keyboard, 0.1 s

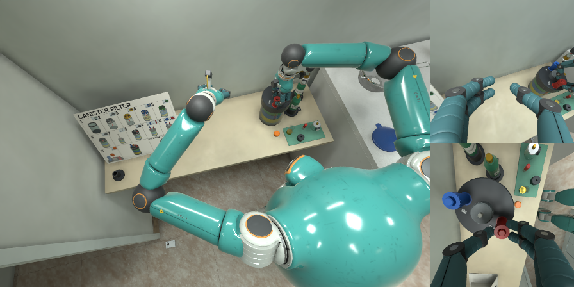R 204 757 502, -1 100 0, 35 0 -94, 21, tips 0 -22 145, 12 15 146, -12 17 146. L -50 621 458, 12 67 73, 99 0 -17, 25, tips 0 22 145, 12 -20 146, -12 -20 147. Base. Camera 988, -8 93 37, 100 8 0

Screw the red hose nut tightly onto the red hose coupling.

R> e11 x1 index 0 3 -1 middle 0 -1 -1
